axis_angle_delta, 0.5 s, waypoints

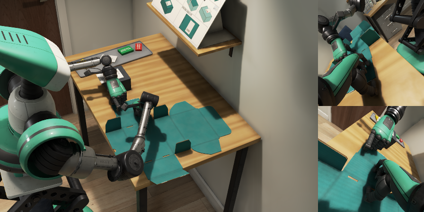R 489 130 -1, 0 -4 -100, 10 99 -5, 31, tips 16 15 107, 16 77 106, 6 44 74, -10 40 66, -21 39 59. L 427 256 0, 1 -11 -99, 2 99 -11, 31, tips 16 -15 107, 16 -79 108, 6 -44 74, -10 -40 66, -22 -39 60. Base. Camera -45 -1075 1255, 35 66 -66, 89 -45 2

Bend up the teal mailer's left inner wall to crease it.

right position: -0.1 -0.3 -1.0; rotation: -0.95 0.31 0.10 1.1; gripper: 3.3; thumb: 0.0 0.0 0.1; index: -0.1 0.5 0.5; middle: 0.0 0.0 0.0; ring: 0.0 0.0 -0.1; little: 0.0 0.0 0.0
left position: 0.0 -2.0 -0.3; rotation: -0.86 0.51 -0.03 0.5; gripper: 3.2; thumb: 0.0 0.0 0.0; index: 0.0 0.0 0.1; middle: 0.0 0.0 0.0; little: 0.0 0.0 0.0
base: 0.0 0.0 0.0
